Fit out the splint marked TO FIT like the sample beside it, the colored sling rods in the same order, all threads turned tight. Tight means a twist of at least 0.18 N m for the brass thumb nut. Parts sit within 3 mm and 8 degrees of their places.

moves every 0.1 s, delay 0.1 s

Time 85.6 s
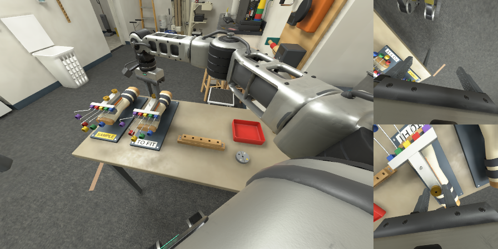C547 R465584367500600500405500530032e526528328 L416549261500600500414500449110e390490194 E469547

R500500500500445500500
R500500500500464500500
hold
hold
hold
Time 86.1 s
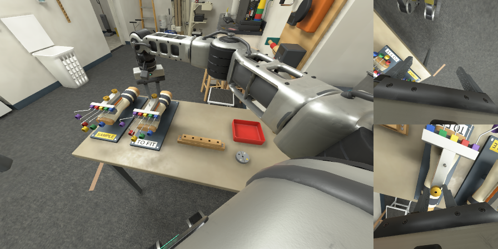C547 R465584367500600500406500467032e526529328 L416549261500600500414500449110e390490194 E469547

R500500501500500500478
hold
R500500500
hold
R500500500500513500500
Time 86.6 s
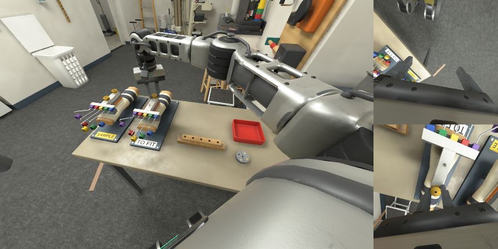C547 R465584367500600500406500467024e526529328 L416549261500600500414500449110e390490194 E469547

R500500500500536500500
R500500500500553500500
R500500500500559500500
R500500500500560500500
R500500500499560500500
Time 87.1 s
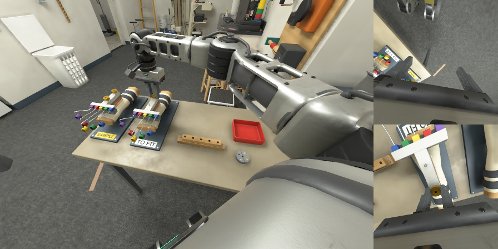C547 R465584367500600500414500552024e526529328 L416549261500600500414500449110e390490194 E469547

R500500500499559500500e499497499
R500500500500559500500
R500500500500560500500
R500500500500560500500
R500500500500560500500
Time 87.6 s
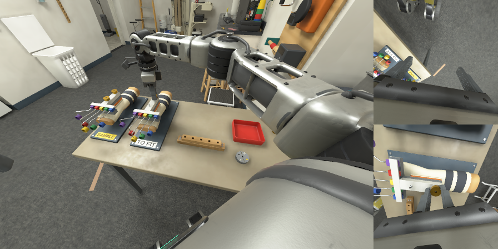C547 R465584367500600500506500600024e526528328 L416549261500600500414500449110e390490194 E469547

R500500500500560500500
R500500500500559500500
R500500500500559500500
R500500500500560500500
R500500500500560500500
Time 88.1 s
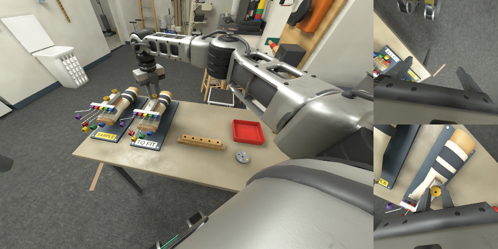C547 R465584367500600500591500541024e526528328 L416549261500600500414500449110e390490194 E469547

R500500500500559500500
R500500500500559500500
R500500500500560500500
R500500500500560500500
R500500500500560500500e501497499
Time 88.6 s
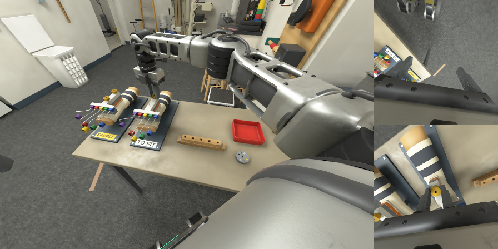C547 R465584367500600500578500438024e526528328 L416549261500600500414500449110e390490194 E469547

R500500500500560500500
R500500500500560500500
R500500500500559500500
R500500500500546500500
R500500500500524500500
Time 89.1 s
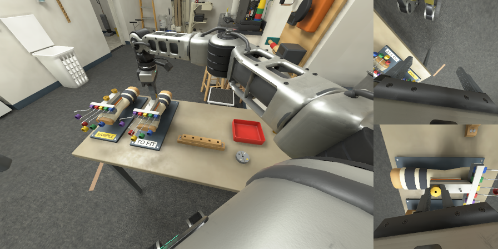C547 R465584367500600500488500401024e526526328 L416549261500600500414500449110e390490194 E469547

hold
hold
hold
R500500500500500500510
R500500500500500500508
hold
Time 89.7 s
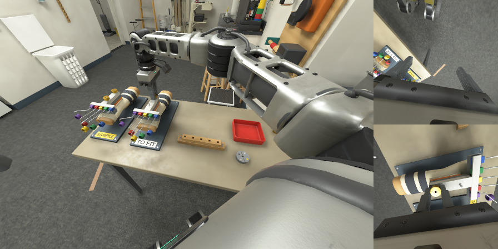C547 R465584367500600500482500402034e526526328 L416549261500600500414500449110e390490194 E469547

hold
R500500500500486500500
R500500500500463500500
R500500500500447500500
R500500500500442500500
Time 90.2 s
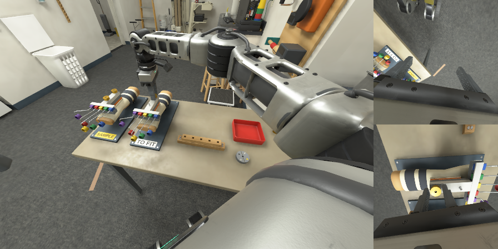C547 R465583367500600500516500401032e526527328 L416549261500600500414500449110e390490194 E469547

R500500500500441500500
R500500500500440500500
R500500500500440500500
R500500500500440500500
R500500500500440500500
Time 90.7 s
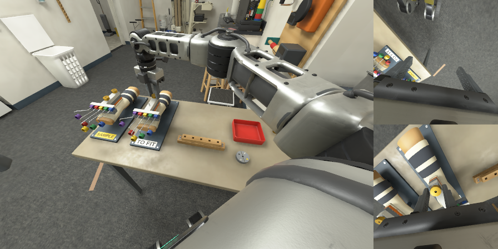C547 R465583367500600500595500469032e526527328 L416549261500600500414500449110e390490194 E469547

R500501500500440500500
R500501500500441500500
R500500500500441500500
R500499500500440500500
R500500500500440500500
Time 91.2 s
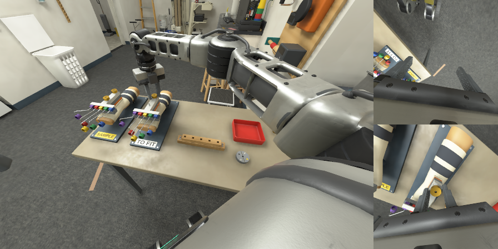C547 R465583367500600500572500570032e526528328 L416549261500600500414500449110e390490194 E469547

R500500500500440500500
R500500500500441500500
R500500500500441500500
R500500500500440500500
R500500500500440500500
